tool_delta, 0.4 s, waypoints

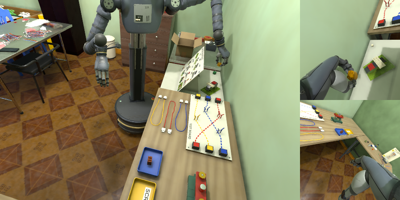R -225 584 822, 0 100 0, 18 0 -98, 96, tips 15 -12 123, 21 106 124, 4 106 125, -13 107 122, -28 104 102. L 607 625 1179, 4 99 15, -66 -9 74, 25, tips 16 -27 124, 24 -68 126, 6 -66 125, -10 -43 56, -22 -42 51. Base. Camera 845, 4 67 74, 100 -7 0

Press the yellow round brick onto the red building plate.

R500500500 L537474515495504455485t502484496i499510498m500506498r500500500l500500500 B500500500
